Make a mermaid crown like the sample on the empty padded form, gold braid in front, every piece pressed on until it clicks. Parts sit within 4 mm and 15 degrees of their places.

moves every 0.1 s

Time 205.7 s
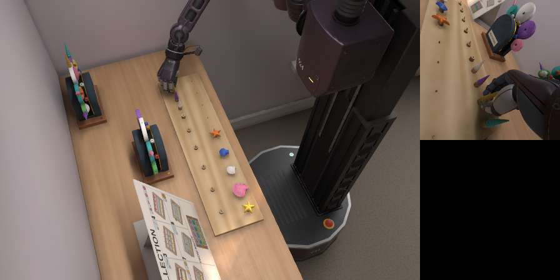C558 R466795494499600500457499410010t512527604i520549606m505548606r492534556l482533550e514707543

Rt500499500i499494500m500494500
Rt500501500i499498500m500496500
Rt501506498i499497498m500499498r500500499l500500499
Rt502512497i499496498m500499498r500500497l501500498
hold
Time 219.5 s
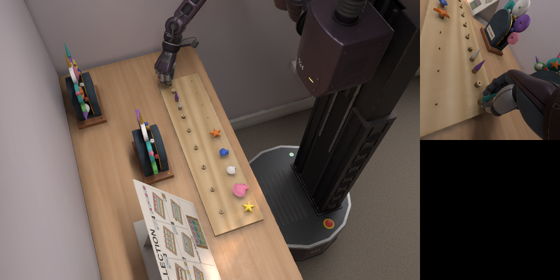C558 R463795503499600500457500410010t512527604i520549606m505550606r492534556l482533550e516707544

Rt500504500i500494500m500495500
Rt500499500i499498499m500495500
Ri499499499m500495500
R501500500t501505499i499496499m500499499
Rt501511497i499494498m500499498r500500498l500500499
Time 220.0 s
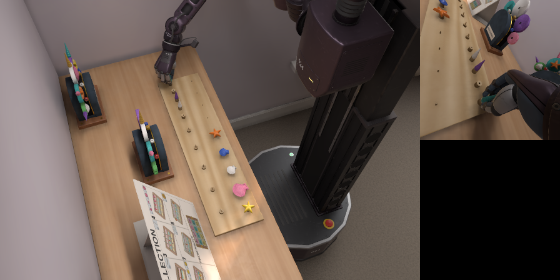C558 R463795503499600500457500410007t512527605i520547606m505546606r492534556l482533550e516707545

R501499500i499494499l501500498
R501497499t501508498m500498499r500500497
R501494499l501500498
R500492499i499494498m500497499r500500498l500500498
R501490499r500500498l500500498
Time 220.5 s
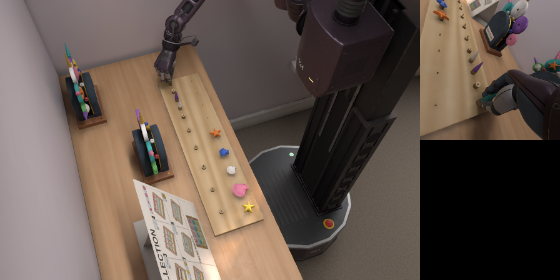C558 R463793503499600500457500410006t512528604i521546606m505547605r492534552l483533547e516706545

R501488499
R498485494498500499500m500497498r500500498l500501499
R493481484494499498500
R487478472490498497500
R483476464488497496500
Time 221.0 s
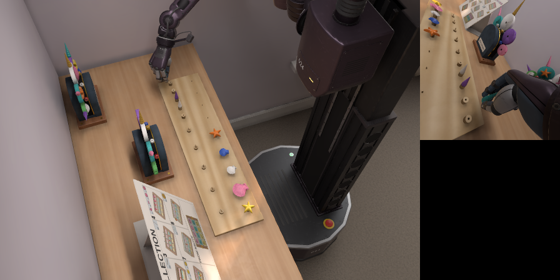C558 R459784495503599490459492409006t512528605i521546606m506546605r492534550l482534546e515704545

R482475460486498496500t502508498r499501499l500501499
R482473459486499495500
R482472460486499495500
R483471460486500495500
R484471461485501495500
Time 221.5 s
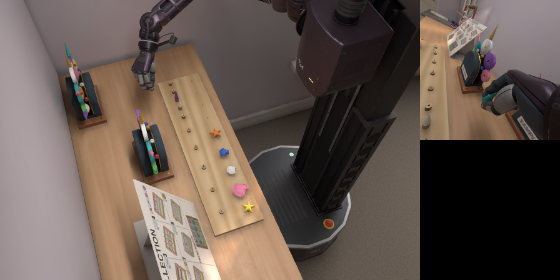C558 R450769473512593465459473413006t512528605i521546606m506546605r491535549l482535545e506706535

R485470461485501494500
R486470461485502494500
R486470461484503494500
R489475466485503495500t503508498m499497499
R493482473487503496500
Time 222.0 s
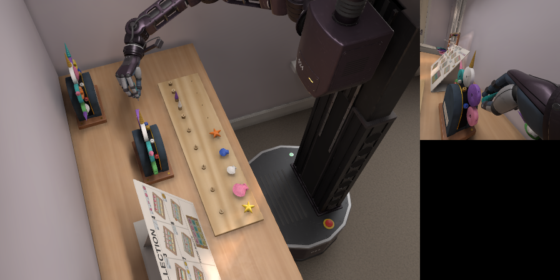C558 R442754453519578441452455425006t512528605i521546606m505546605r491535549l482535545e500709524

R497489481491502497500
R500495487
R501499492498501500500
Rm500499500
R502500498
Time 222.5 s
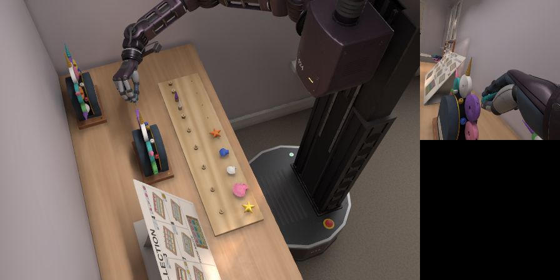C558 R442752448520574435449451429005t512528605i521546606m505546605r491535549l482535545e499711521

hold
hold
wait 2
R502503498i498494498m500498499r500501499e500499499
R503507496t503508498e499501497
R502506495
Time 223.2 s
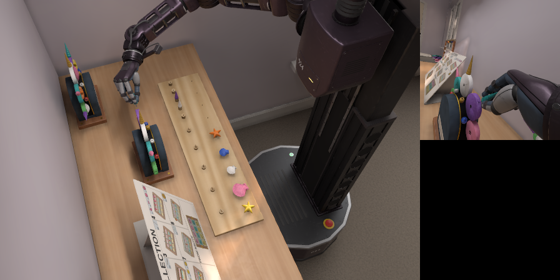C558 R442754447520574435449451429005t512528605i521546606m505546605r491535549l482535545e498711521

R502504496l500500499
R502502497t502509497i498493497
R502502497r500500499
R502502497m500498499
R503503497i498492497
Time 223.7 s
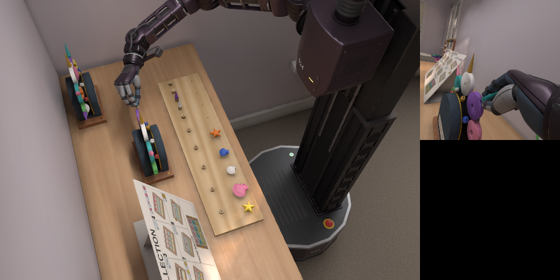C558 R442755446519574435449451429005t512529604i521546606m505546605r491535548l482535544e498712520

Rt503509497m500497499
R502502497500500500500m500498499r500501499l500500499
hold
hold
R501499499
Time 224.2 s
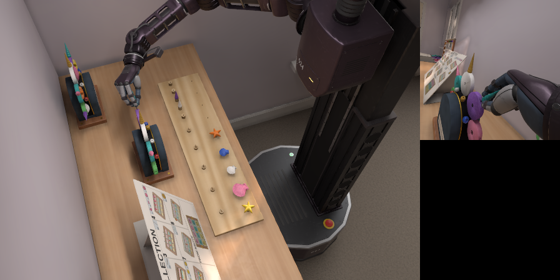C558 R442755446519573435449451430005t512529604i521546606m505545605r492536547l481535543e498712520

R501497501
R500496501
R501496500
R501498499
R502500498
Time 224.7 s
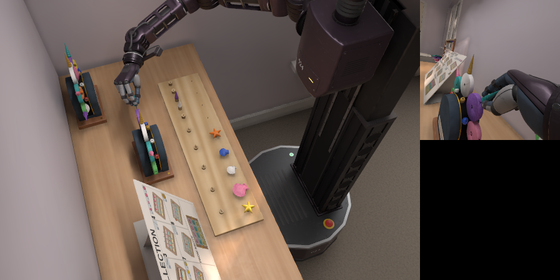C558 R442754446520573435449451429005t512529604i521546606m505545605r492536547l481535543e498711520

R502502497
R502502497
R502502497
R502502498
R502501498
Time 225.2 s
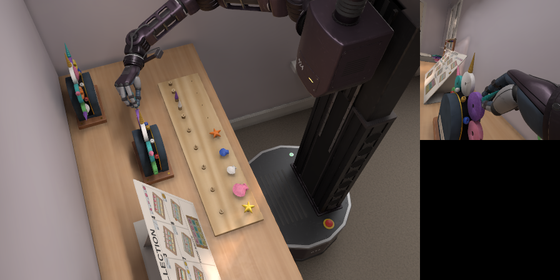C558 R443756445520573435449451429005t512529604i521546606m505545605r492536547l481535543e498712520

hold
hold
hold
R502501497t503514496i496489496m500496499
R503504495t503517494i496487495m500494498
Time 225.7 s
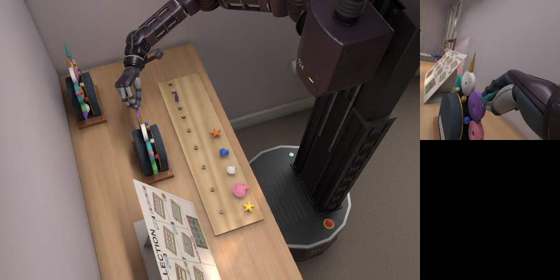C558 R443757445519573435449451429004t512529604i521546606m505545605r492536547l481535543e498712519

R503506494t503518494m500494497
R503506494
R504508492
R505509491
R505509491
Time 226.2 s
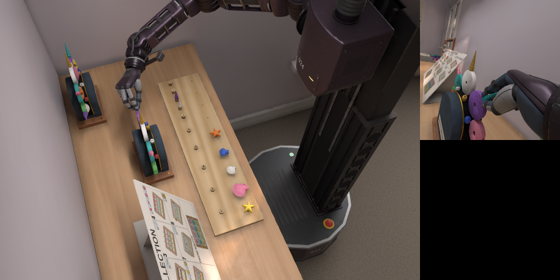C558 R443757444518573434449450430003t511529604i522545606m505545604r492536547l481535543e498714519

R504508492t503518494i496490496m500493497
R503505495
R502501498
R502499499
R501497499
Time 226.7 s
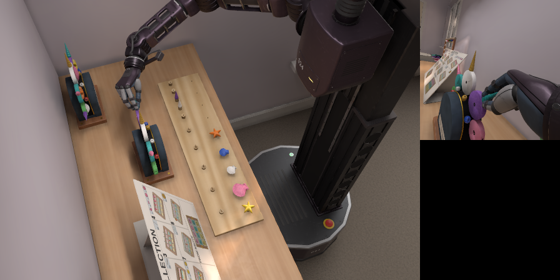C558 R443757444519574435449451429004t511530604i521546606m506545605r492536547l481535543e498713519

R501497500
R501496500
hold
hold
Rt503514495i497492497m499494496
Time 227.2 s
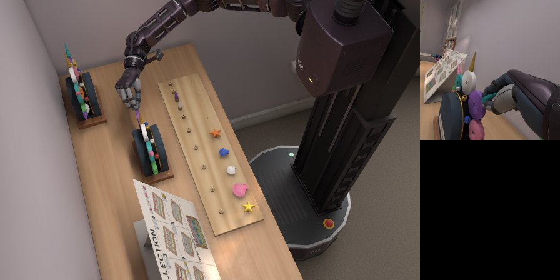C558 R443757444520574435449451429004t511529604i521545606m506545606r492536547l481535543e498713519

Rt501505499i499497499m500498499
Rt500499500i500501500m500501500
Rt500497500i500503500m500503500
Rt501496500i500506500m500506500
Rt502492499i500512499m500512499r500498502l500500502
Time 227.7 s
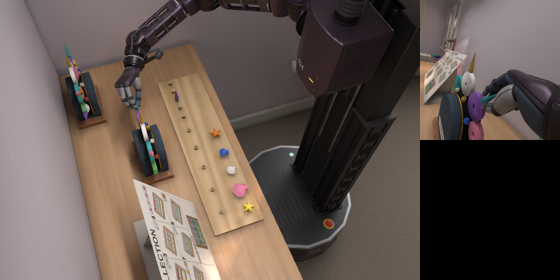C558 R443756445519573435449451429013t511525605i521549606m506550605r492536547l481535543e498713519

Ri499509500m500509500r500499503l500499503
Rt501498500m500505500r500498506l501498505
Ri499501500r500500504l501499503
R501498501r500500502
R500495503r500500502l500500501
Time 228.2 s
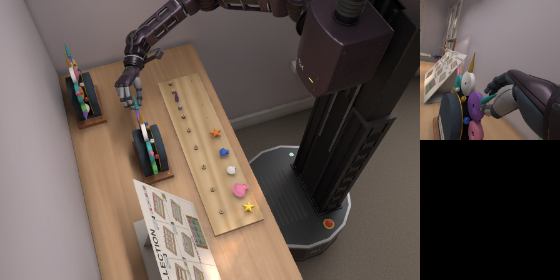C558 R443756445519573435449451429023t512521605i520556605m506557605r492535553l482533547e498712519

R499492506t500501500l500499502
R499490507
R498487509r500500502l500500501
R498485511l501501501
R500483516503498502500
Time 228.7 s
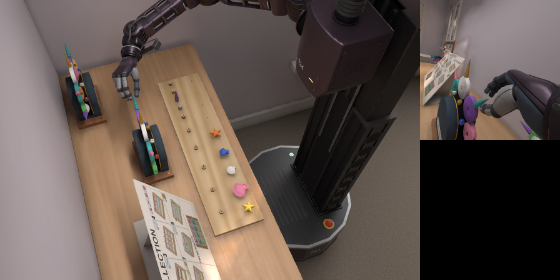C558 R441750450519574435450451429023t512522605i520556605m506557605r492534555l482533550e499709522

R504484521507496504500
R513493524510494506500
R523506524513493507500
R530518521514493507500
R533526518514494507500
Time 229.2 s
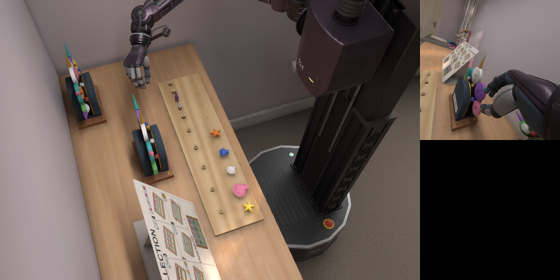C558 R451753463516588455463463415023t512522605i520557605m506557605r492534556l483533550e504702532

R534532516515494507500
R532533514515494507500
R530535513514494507500
R529537512514495507500
R527538511515495507500
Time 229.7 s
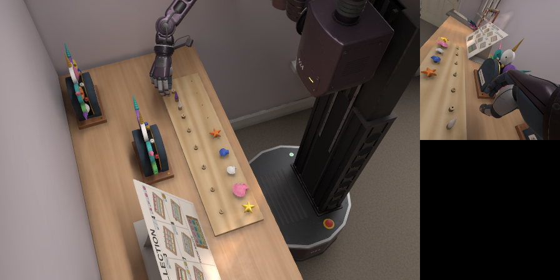C558 R467772471507598481476483405023t512522605i520557605m506557605r492534556l483533550e510701540

R524536510515496507500
R518530507513496506500
R511523505511497504500
R506515502507498503500
R503509500504499502500
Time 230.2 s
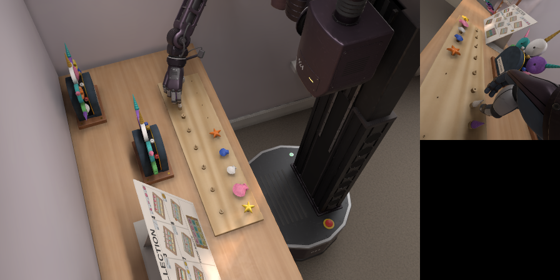C558 R473785475499600500482499402023t512522605i520557605m506557605r492534556l483533550e508700538

R502504500
hold
hold
hold
R500507499
R500514499
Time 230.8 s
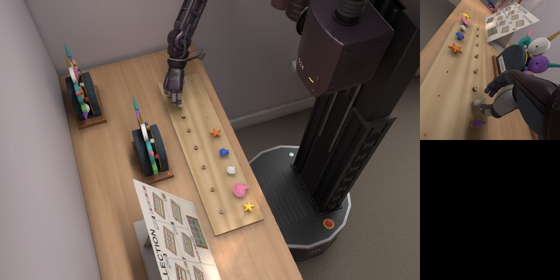C558 R473786475499600500482500402023t512522605i520557605m506557605r492534556l483533550e508700537

R501517499
R501515499500501500500
R501512499
R501508499
R501505500
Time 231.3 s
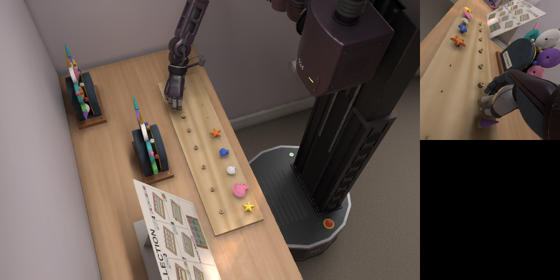C558 R473794475499600500481500402023t512522605i520557605m506557605r492534556l483533550e507705535

R501503500
hold
hold
hold
Rt500506500i500495500m500495500
hold
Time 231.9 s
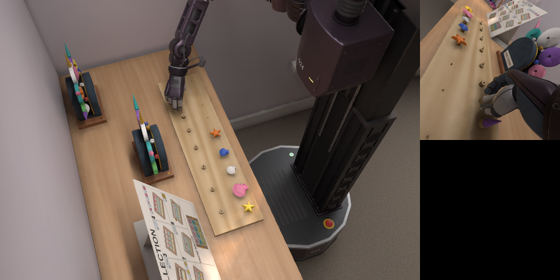C558 R473796475499600500481500402021t512523605i520556606m506556605r492534556l483533550e507706535

Rt500506500i500494500m500495500
Rt500505500i500494500m500495500
Rt500505500i500494500m500495500
Rt500502500i500497500m500494500
Rt501504499i499497499m499498499
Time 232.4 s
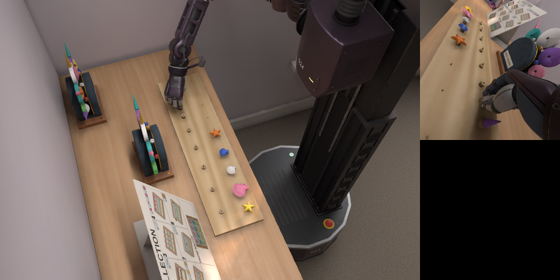C558 R473796475499600500481500402008t512528605i520549606m506549606r492534556l483533550e507706535

Rt501509497i499496498m499497498r500500498l500500499
Rt501510497i499495498l500500498
Rt501509497r500500497
Rm500497498l500500498
R501497499r500500498l500500498
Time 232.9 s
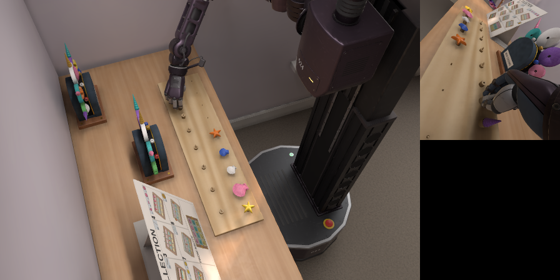C558 R473796476499600500481500402006t512530605i520549606m505549605r492534553l482533548e507706535

R501495499r500500498
R500492499r500500498l500500498
R501490499r500500498
R501488499i499494498r500500498l500501498
R501488499499501498500r500500498
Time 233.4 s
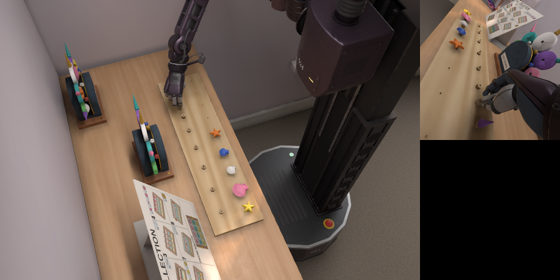C558 R473791475499600500481500402006t512530604i520549606m505549605r492534550l482534545e507703536

R500490498497504495500
R498492496495508491500
R496494495493510489500t500509497r500501499l500501499
R495495493492511488500
R494496492492512488500
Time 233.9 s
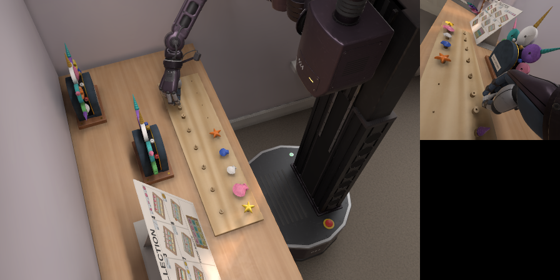C558 R472787473516598488465494407006t512531604i521549606m505549605r492535548l482535543e508705537

R493497492493512488500
R492497492493511488500r499501499
R491497491492511489500
R490497491492512489500
R489496492493512488500
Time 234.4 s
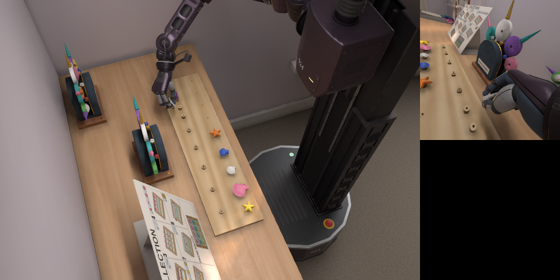C558 R467786468532589469444492418006t511531604i521549606m505549605r491536547l482535543e507710534

R489496493493511488500
R488496492492512489500t502508497i498493497
R487497493492512489500
R486496493492511489500
R486495493492512489500
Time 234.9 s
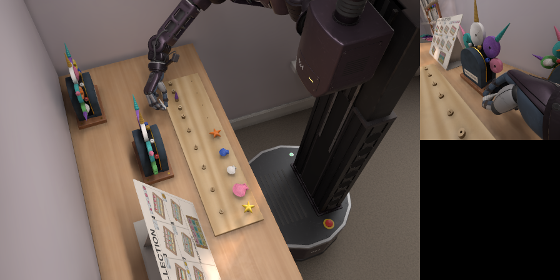C558 R460783464542575449427495432006t512530604i520548605m505549605r491536547l482535543e505714530

R486495493492512489500
R485495494492512489500
R485495494492511489500
R485495495492511489500
R484494495492512489500
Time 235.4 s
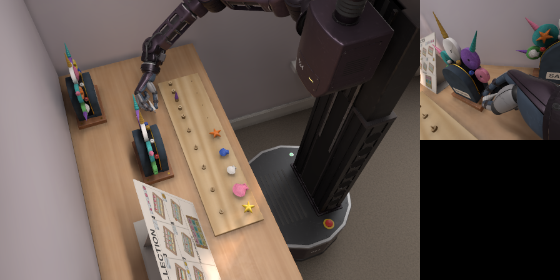C558 R451780460543557430414503450006t512530604i520548605m505549605r491536547l482535543e503719525

R484494495492512488500
R485494495492511489500
R486494496492511489500
R486494496492512489500
R486494496491512488500
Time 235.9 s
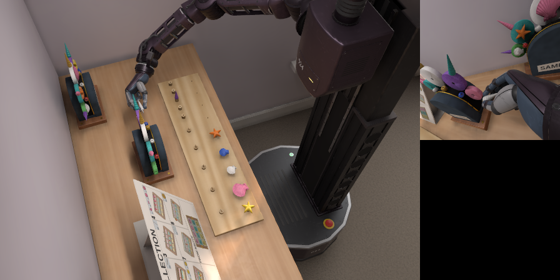C558 R443776458536536414407516468006t512530604i520548605m505549605r491536547l482535543e502722520

R489496496492511489500
R493497497494509492500
R496497498496506495500
R499498499497504496500
hold
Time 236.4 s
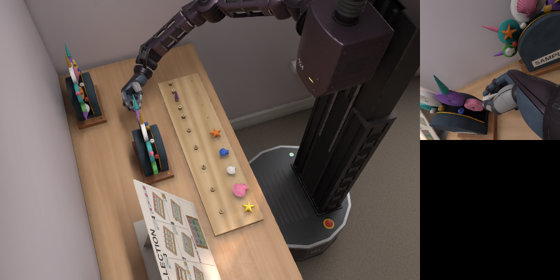C558 R439775457529523407406526477006t512530604i520548605m505549605r491536547l482535543e502724519

R501500498
hold
R501499499500500500500
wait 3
R503501496500499499500
R504502494500498498500
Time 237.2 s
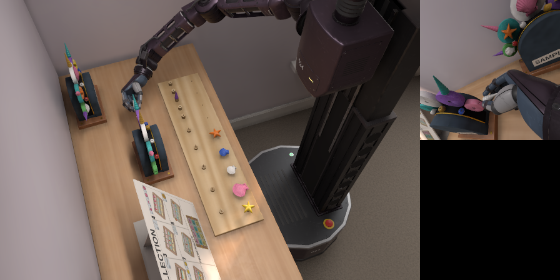C558 R439775456529523407406526477006t512530604i520548605m505549605r491536547l482535543e502724518

R504501494
R503500495
R503500496
R503500496
R502500496
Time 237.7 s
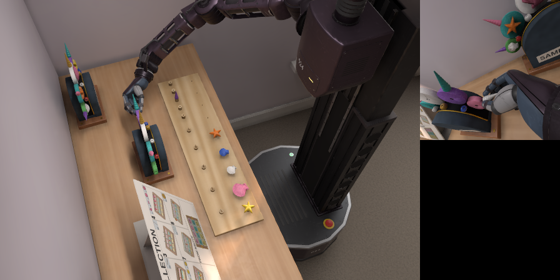C558 R441776453531522408407527476006t512530604i520548605m505549605r491536547l482535543e502724518

R501500497
hold
R502499499
hold
hold
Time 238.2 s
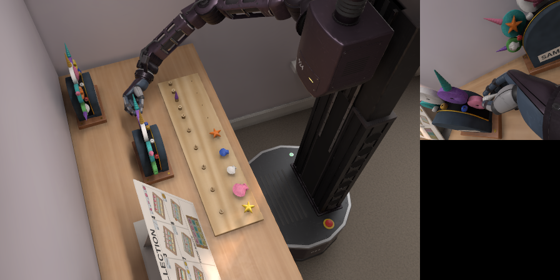C558 R441776453531523408407527476006t512530604i520548605m505549605r491536547l482535543e502725518

R502500496t503511497i498493498
R503501493t504517494i498490496m500494498
R504501492i498489496
R504501492
R505502489
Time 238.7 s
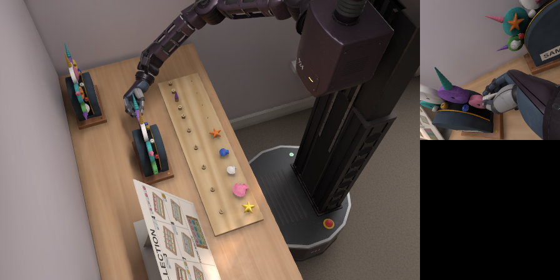C558 R441776451530523407407527476005t513531604i521548605m505548605r491536547l482535543e502725517

R505502488
R505502488
hold
R503501493t502517493i497491497m500494497
R502499498
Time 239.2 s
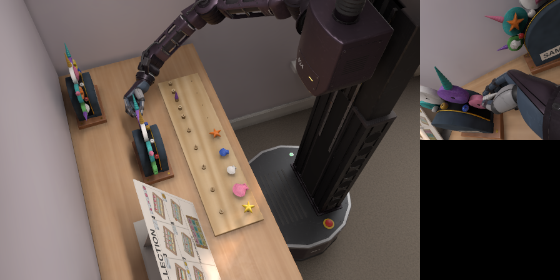C558 R441777451530522407407527477005t513531604i521548605m505547604r491536547l482535543e502725517

R501499500
R500499501
R500498501
R500498502
Rt501511496i498492497m499495498
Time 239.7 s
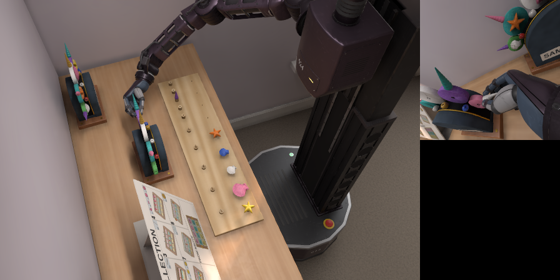C558 R441776451531523408407528475005t512531604i520549606m505548605r491536547l482535543e502725517

Rt502513496i498491497m499494497
Rt502514495m499493497
Rt503517494i498490496m500492496
Rt502513495i499492497m500494497
Rt501504499i500498499m500498499
R500499501t500499500i500501500m500501500
Rt500497500i500504500m500504500
Rt500495500i500505500m500506500
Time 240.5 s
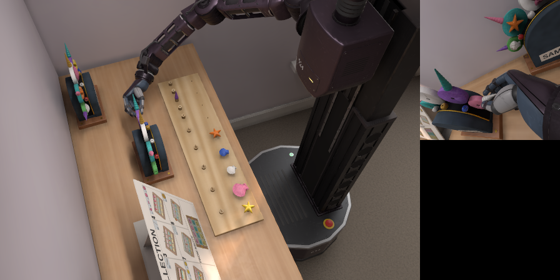C558 R441776452531522408407527476010t512528604i521551606m504550605r491536547l482535543e502725517

Rt500491500i499509500m500510500r500500501l500499503
Rt500493500i499507500m500507501r500498505
Ri499504500l501498504
Rt501499500m501500500r500499502l500499502
Ri500499500m501500500r500500502
Rl500500501
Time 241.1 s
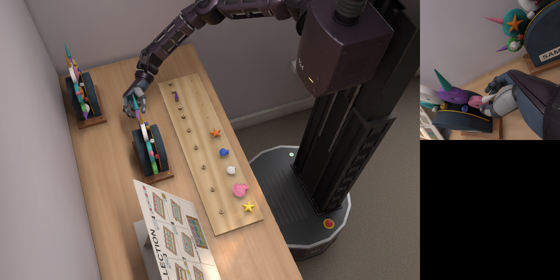C558 R441776452531523408407527476025t512521604i520558606m505558605r491534552l481533547e502725517

R501499502
R499498505r500500502l501500501
R498497509l501500501
R497496512r500500502
R496495514l500500501
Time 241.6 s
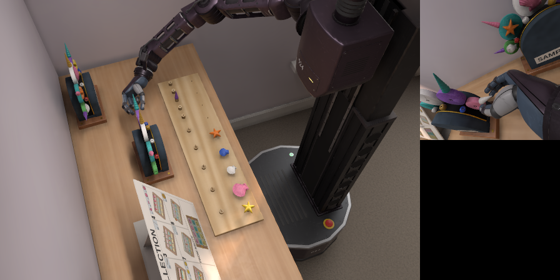C558 R440775456531523408407528476024t513521604i520557606m505558605r491534555l482533549e502724518

R496495514
R498497509
hold
R501499499
hold
hold
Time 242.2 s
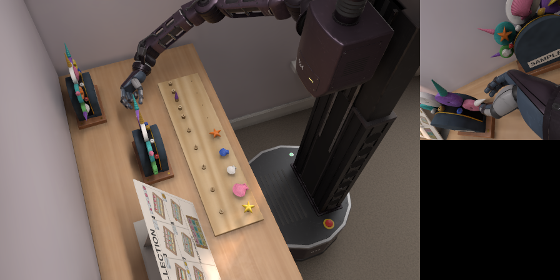C558 R438774460531523408407527476024t513521604i520557606m505558605r491534555l482533549e502724518

Rt500497501i500505501m500502500r500500501
Rt500487502i500515502m500510502r500498511l501498505
Rt500477500i499524500m499521501r499507532l501500522
Rt500473498i498523498m498526500r497537545l498520539
Rt500480497i498517497m498522498r498552535l494546534
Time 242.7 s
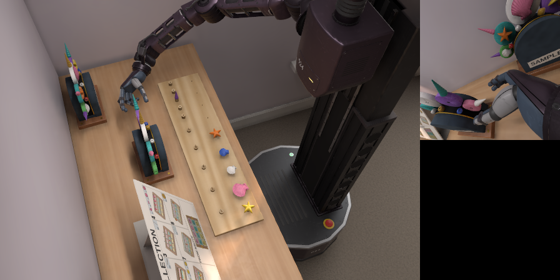C558 R438774460531523408407527476073t513496605i518583606m504581607r489552597l481540583e502724518

Rr499544515l494549515
Rr501525500l496536497
Rr500512498l500515495
R501499500t500509501i500495501m500494500r500498499l500493502
R500498503501501503500t500516501i500488501m500488500r500490499l501492504
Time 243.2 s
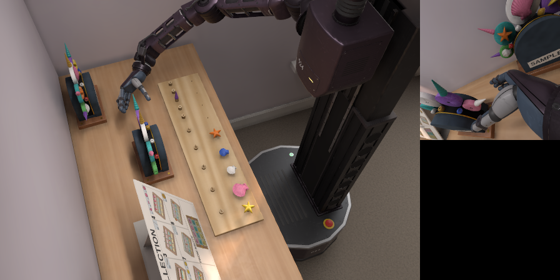C558 R438774460531523408407527476079t513495604i518585605m503586605r489585603l477579590e502724518

R500496507503502507500i500487501m500488500l500493503
R500494510506503512500t500511500i500489500m500488500r500489500l500492501
R501493512508505515500t500512500i500490500m500488500r500488500l500492501
R502493511508506516500t500506500i500490500m500488500r500488500
R504493509508506516500t500505500i500491500m500493500r500495500l500496500
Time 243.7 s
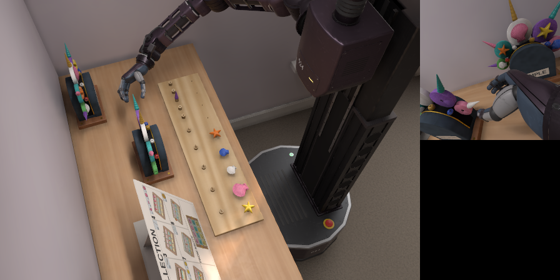C558 R437772465518538409402509485044t513512605i518568606m504568605r490568602l477569592e506721528

R505492507508506515500t500503500i500495500m500495500r500495500l500496500
R506492506507506515500t500503500i500497500m500497500
R508492505507507516500t500501500i500498500m500499500l500498500
R509493504508507516500t500507499i500495499m500498499
R510492503508507515500t500501500i500500499m500499500
